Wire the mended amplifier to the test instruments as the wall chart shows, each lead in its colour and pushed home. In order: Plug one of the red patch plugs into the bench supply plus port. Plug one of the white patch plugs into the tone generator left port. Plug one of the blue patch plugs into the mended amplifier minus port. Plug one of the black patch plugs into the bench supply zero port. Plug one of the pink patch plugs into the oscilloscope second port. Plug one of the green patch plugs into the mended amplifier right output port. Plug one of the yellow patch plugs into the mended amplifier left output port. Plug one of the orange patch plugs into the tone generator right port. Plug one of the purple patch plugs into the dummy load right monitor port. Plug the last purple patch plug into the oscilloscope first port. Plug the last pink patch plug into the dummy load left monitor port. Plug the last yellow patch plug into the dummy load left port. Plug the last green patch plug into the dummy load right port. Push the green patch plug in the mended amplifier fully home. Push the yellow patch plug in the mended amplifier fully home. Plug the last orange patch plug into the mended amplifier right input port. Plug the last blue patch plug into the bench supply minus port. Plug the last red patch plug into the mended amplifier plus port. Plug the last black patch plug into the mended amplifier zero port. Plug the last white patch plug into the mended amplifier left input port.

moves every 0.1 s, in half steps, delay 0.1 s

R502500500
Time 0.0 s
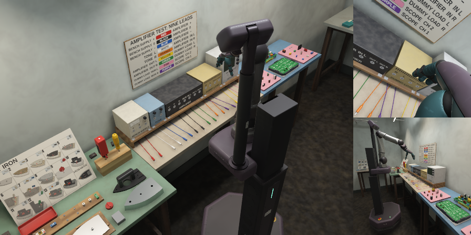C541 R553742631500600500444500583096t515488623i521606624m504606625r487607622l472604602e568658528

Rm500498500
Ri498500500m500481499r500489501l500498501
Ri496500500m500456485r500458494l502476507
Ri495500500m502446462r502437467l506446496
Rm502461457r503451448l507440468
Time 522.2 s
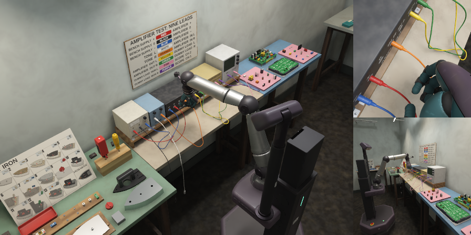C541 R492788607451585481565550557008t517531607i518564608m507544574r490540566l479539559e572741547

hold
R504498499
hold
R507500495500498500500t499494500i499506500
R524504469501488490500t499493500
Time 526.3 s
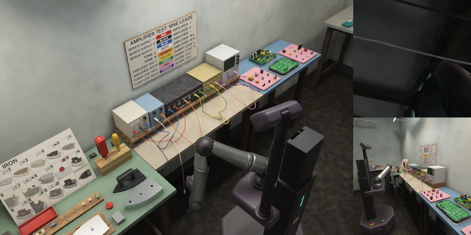C541 R508880545553536577423483561018t517524606i517570608m507544574r490540566l479539559e517781517

R455572464508450487500
R453562462506450487500
R453558462504448487500
R453556462505448489500e491550459
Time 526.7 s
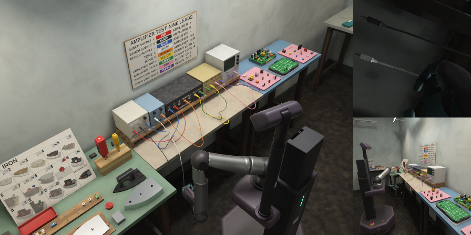C541 R500892540533528590408487538018t517524606i517570608m507544574r490540566l479539559e512793507

R453554462505448489500
R453554464505448489500
R453554464504448487500
R453554464502448488500
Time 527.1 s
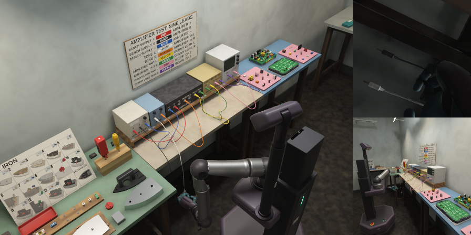C541 R492901535509524597401493511018t517524606i517570608m507544574r490540566l479539559e511801501

R455552466502450488500
R469538476503464492500
R482520486501478496500
hold
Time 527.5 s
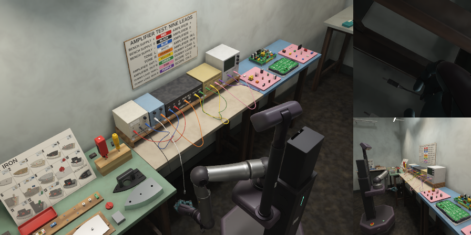C541 R484909529485522596401499485018t517524606i517570608m507544574r490540566l479539559e511807495

hold
hold
hold
hold
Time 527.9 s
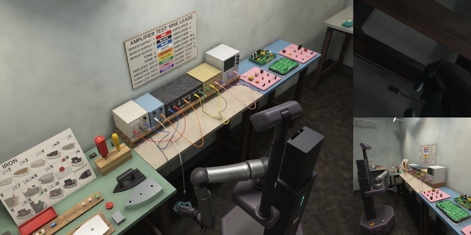C541 R482910529481523596402500480018t517524606i517570608m507544574r490540566l479539559e511808495

hold
R500498500
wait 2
R484506518
R468514534498500502500
R454522550
R452522551498500502500
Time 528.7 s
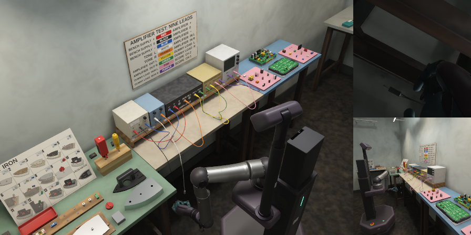C541 R479911532481523596402500481018t517524606i517570608m507544574r490540566l479539559e511809496

R465516539
hold
hold
hold
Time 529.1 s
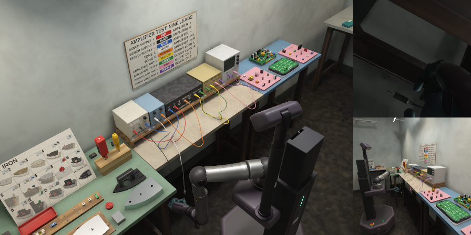C541 R474914537481523595402499481018t517524606i517570608m507544574r490540566l479539559e510811499

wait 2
R499506504t500501499i500498499
R497512508t501504499i501496499m500500499r500500499l500500499
R496514515t500501500i500499500m499500500r500501500l500499500
R496512519t500504499i500497499m500500499r500500499l501500499
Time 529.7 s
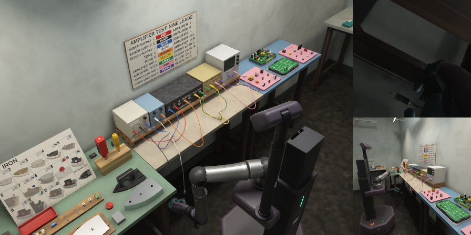C541 R474915538481523595402499481016t517525606i517568607m507544574r490540566l478539559e510812500

R497508521t500499500i500499500m500500501r500500501l501500501
R497504521t500503499i500496499m500500499r500500499l500500499
R498502514t500500501i500499500m500500501r500500501l500500501
Rt501504499i501497499m500500499r500500499l500500499
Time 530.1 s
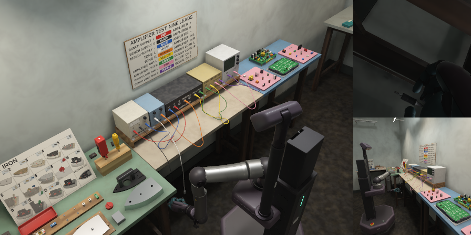C541 R473917541481523595402499481013t517527605i518566607m506544574r490540566l479539559e509814501

Rt500500501i500499500m500500501r500500501l500500501
Rt500500501i499501501
Rt500503501i500497501
Rt500504500
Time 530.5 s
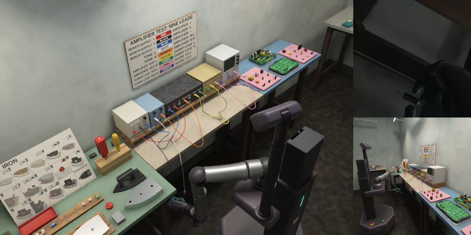C541 R472917542481523595402499481010t517529606i518565607m506544574r490540566l478539560e509814501

Rt500505500i500495500
Ri500495500
Ri500495500
Rt500498500i500495500
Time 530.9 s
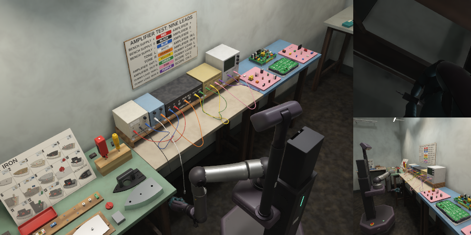C541 R472917542481523595402499481002t517534607i518559608m506544574r490540566l478539560e509814501

Rt500496500i500495500
Ri500495500
Rt500502499i500499499
Rt501507497i501497497m500500498r500500498l501500498
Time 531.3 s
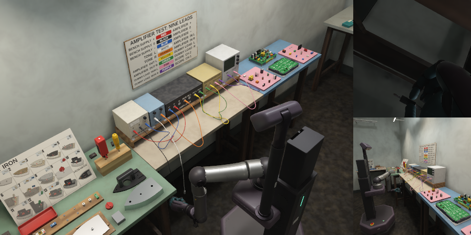C541 R472917542481523595402499481002t517531606i519553608m506544574r490540566l478539560e509814501

Rt500505500i500498500m500500501r500500499l501500500
Rt500504501m500500501r500500501
Rt500503501r500500501l500500501
Rt500504500
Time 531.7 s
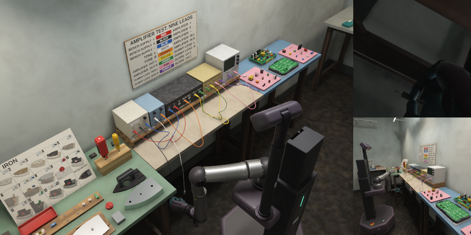C541 R472917542481523595402499481000t517538606i519552608m506543574r490540566l479539560e509814501

Rt500504500
Rt500504500
Rt501501499i501497498m500500499r500500499l500500499
Rt501501498m500500497r500500497l500500498
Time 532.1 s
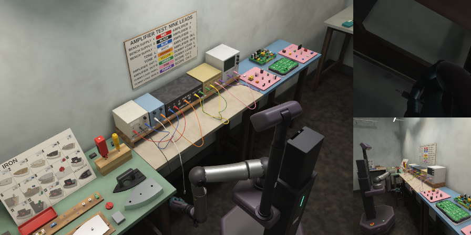C541 R472917542481523595402499481000t517540607i519552608m507544574r490540566l479539560e509814501

Rl501500497
Rt500502499m500500497r500500497
Rm500500497l500501498
Rr500501498
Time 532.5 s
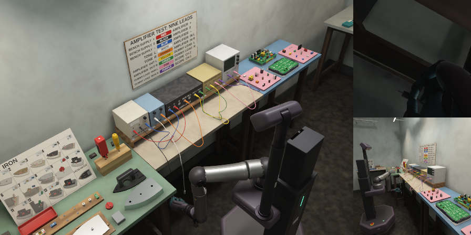C541 R472917542481523595402499481000t518539606i520551608m507544571r490540563l479539557e509814501

hold
Rt500496501i499505500m500500501r500500501l500500501
Rt499490502i498514501m500500504r500500502l501499503
Rt499487501i497518500m500500505r500500503
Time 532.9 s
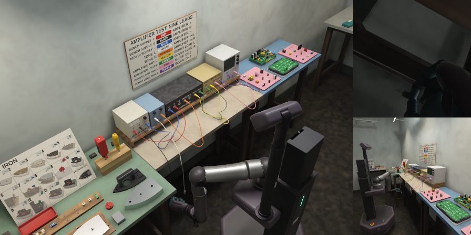C541 R472917542481523595402499481000t518538606i519554607m507544570r490541562l478540556e509814501

Rt500489499l500499502
Rt500493499r500500502
Rl500500501
hold
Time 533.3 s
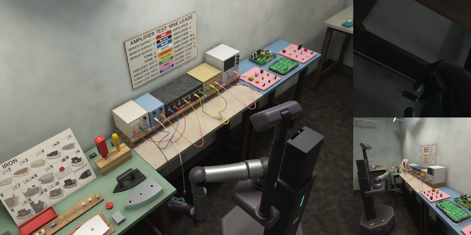C541 R472917542481523595402499481017t517525606i517570608m507544574r490541565l478539559e509814501

R502496498
R504492487500500502500
R509486477502500504500e501496494
R510482468505500505500e502496486
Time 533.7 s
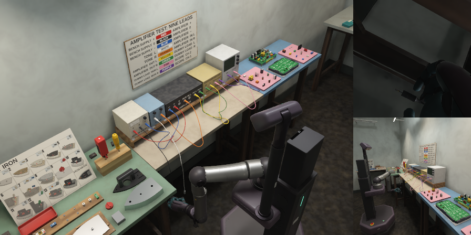C541 R473917541481523595402499481018t517524606i517570608m507544574r490541566l479539560e509814501

R510482468
R507486477
hold
hold
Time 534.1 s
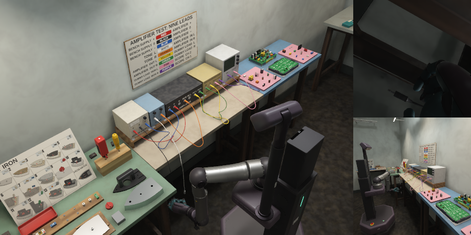C541 R474914537480521596402497481018t517524606i517570608m507544574r490541566l479539560e510813499

R502498498
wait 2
R495506507498500500500t500501500i500499500
R490512513496500499500t500503499i500497499m500500499r500500499l500500499
R488514520494500499500t500504500i500496500m499500500r500499500l501500500
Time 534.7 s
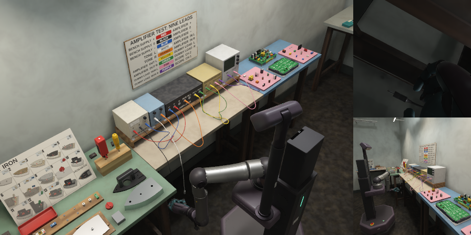C541 R474914537480521596402497481017t517524606i517569608m507544574r490541566l479539560e510813499

R491512523t500502499i500498499
R493510525t500502500i500498500m500500501r500500501l500500501
R495508525t500501500i500498500m501500500l500501500
Ri500499501l500501500
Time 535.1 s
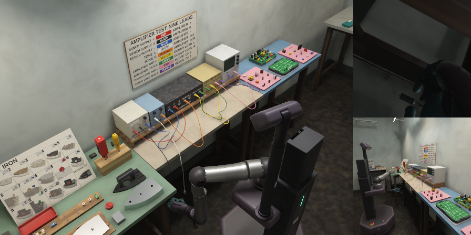C541 R472917540481523595402497481012t517528606i517566607m506543574r490540566l479539560e509814501

Rt500502499i500497499m500500499r500500499l500500499
Rt500499500i500500501m499500500r499500500l500499500
Rt500500501
Rt500504501i500496501m500500501
Ri501495500
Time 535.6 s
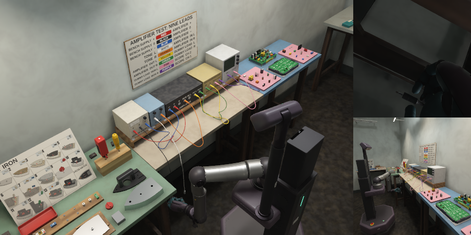C541 R472917542480523595402497481011t517528606i518565608m506543574r490540566l479539559e509815502

Ri501494499
Rt501503500i501494500r501500500
Ri500495500
Rt500502500i500495500
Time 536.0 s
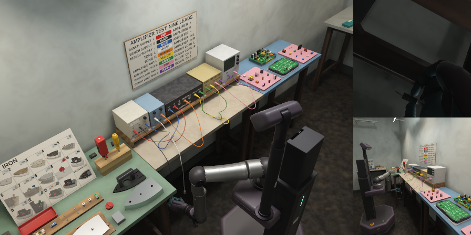C541 R472917542480523595402497481002t517533607i519559608m506543574r490540566l479539560e509815502

Rt500502500i501494500
Rt500503500
Rt500503500i500497499
Rt500503500i500499499
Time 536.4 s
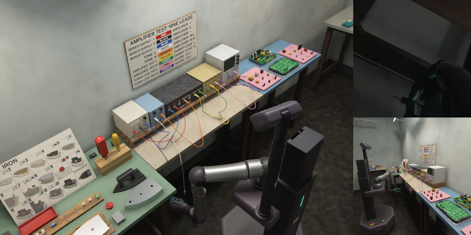C541 R472917542480523595402497481000t518536607i519552609m506543574r491540566l479539560e509815502

Rt500504500
Rt500505500
Rt500501499i500498499
Rt500502498i500497498m500500498r499500498l500501498
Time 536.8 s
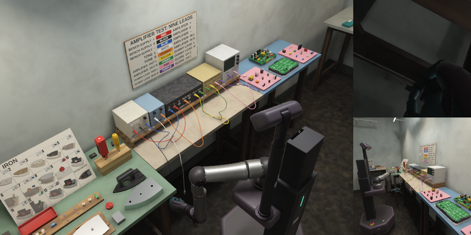C541 R472917542480523595402497481000t518540607i519552608m506543574r491540566l479539560e509815502

Rm500500497r500500497
Rm500500497r500500497l501500497
Rm500500497r500500497l501500498
Rm500500497r500501498l500501498
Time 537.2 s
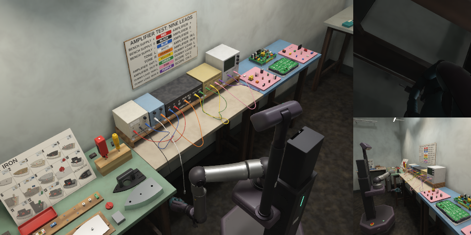C541 R472917542480523595402497481000t517540606i519551608m506543572r490540563l479539557e509815502

Rr500501498
hold
Rm500500499
hold
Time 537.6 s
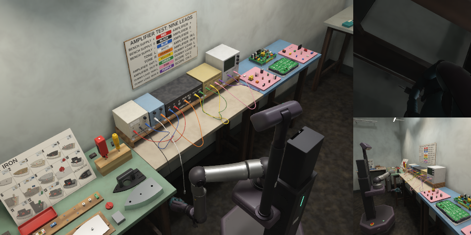C541 R472917542480523595402497481000t517540606i519551608m507544569r490541561l478540555e509815502

hold
hold
hold
Rt500501499
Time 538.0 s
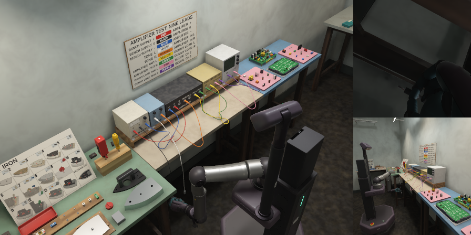C541 R472917542480523595402497481000t517540606i519551608m507544568r490541561l478540555e509815502

hold
hold
hold
hold
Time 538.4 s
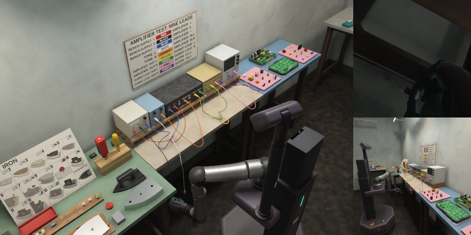C541 R472917542480523595402497481000t517539606i519551607m507544568r490541561l478540555e509815502

hold
hold
hold
hold
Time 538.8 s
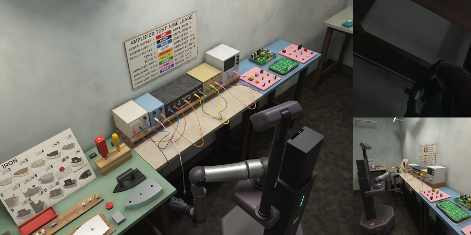C541 R472917542480523595402497481000t517539606i519551607m507544568r490541561l478540555e509815502

hold
hold
hold
hold
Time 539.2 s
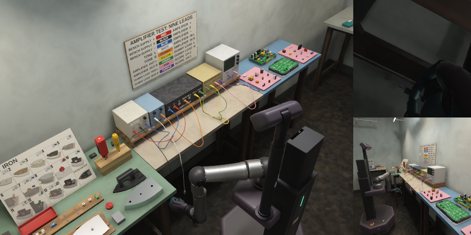C541 R472917542480523595402497481000t517539606i519551607m507544568r490541561l478540555e509815502

hold
hold
hold
Ri500499499
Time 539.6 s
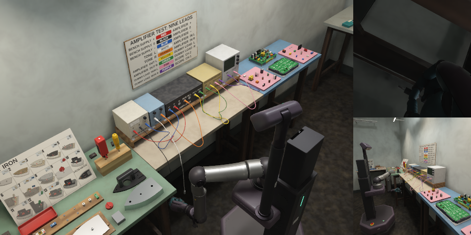C541 R472917542480523595402497481000t517539606i519551607m507544568r490541561l478540555e509815502

hold
hold
hold
hold
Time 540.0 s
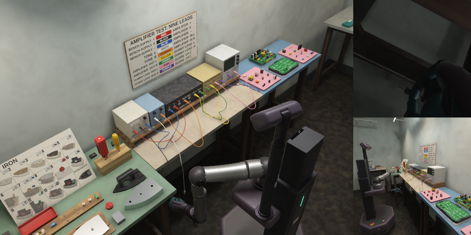C541 R472917542480523595402497481000t517539606i519551607m507544568r490541561l478540555e509815502

hold
hold
hold
hold
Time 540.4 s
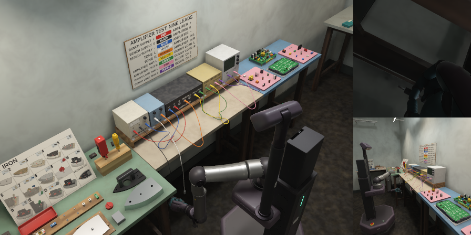C541 R472917542480523595402497481000t517539606i519551607m507544568r490541561l478540555e509815502

hold
hold
hold
hold
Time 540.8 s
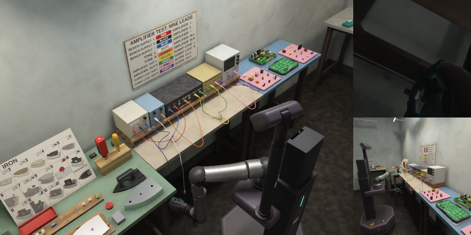C541 R472917542480523595402497481000t517539606i519551607m507544568r490541561l478540555e509815502

hold
hold
hold
hold
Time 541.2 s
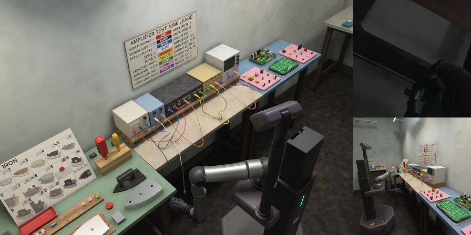C541 R472917542480523595402497481000t517539606i519551607m507544568r490541561l478540555e509815502

hold
Ri500498499
hold
hold
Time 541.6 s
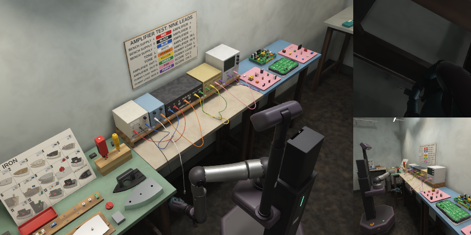C541 R472917542480523595402497481000t517539606i519551607m507544568r490541561l478540555e509815502

hold
hold
hold
hold
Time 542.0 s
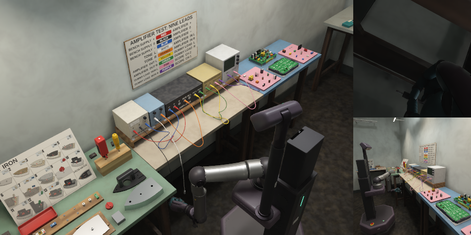C541 R472917542480523595402497481000t517539606i519551607m507544568r490541561l478540555e509815502

hold
hold
hold
hold
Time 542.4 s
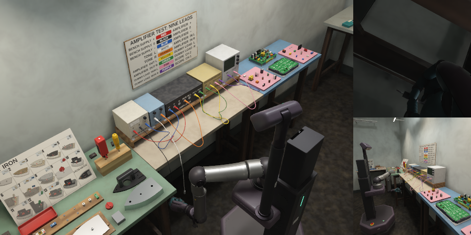C541 R472917542480523595402497481000t517539606i519551607m507544568r490541561l478540555e509815502

hold
hold
R502498498t500500499i500501500m500500501
R503496494500498500500t500493501i499509501m500500502r500500502l500500501
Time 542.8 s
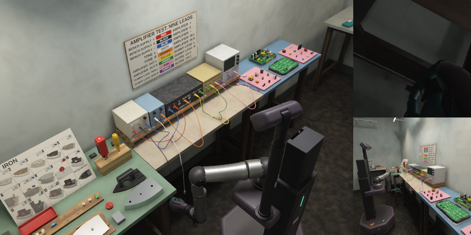C541 R472917542480523595402497481000t517539606i519551607m507544568r490541561l478540555e509815502

R507490489500486498500t500487501i498517501m500500505l501498503
R510486485502474498500t500486500i498517500m500500505l500499504
R512482484504462498500t500491500i499510500m500500502r500500502l500499503
R514482484504460498500m500500502
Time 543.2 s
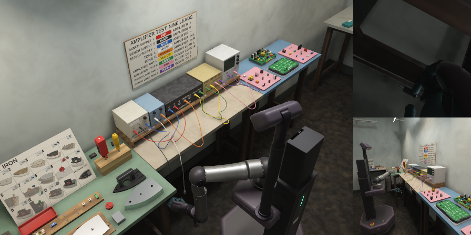C541 R472916540475524594403498475012t517528607i517567608m507543573r490541563l479539558e509814501

R511486489502470498500r500500502
R507492493502482498500
Rr500500502
Rr500499501
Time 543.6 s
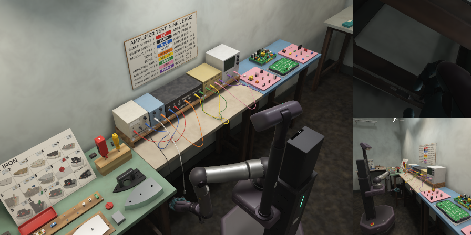C541 R473914538460523589409500459018t517524607i517570608m507543575r490541565l478539559e510812499

hold
hold
hold
hold
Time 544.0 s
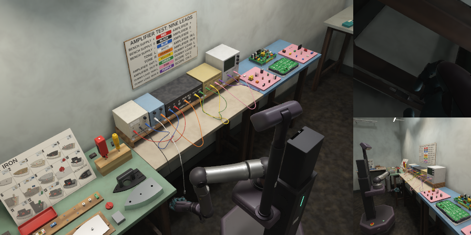C541 R473914538458522588410500457018t517524607i517570608m507543575r490540566l478539559e510812499

hold
hold
hold
hold
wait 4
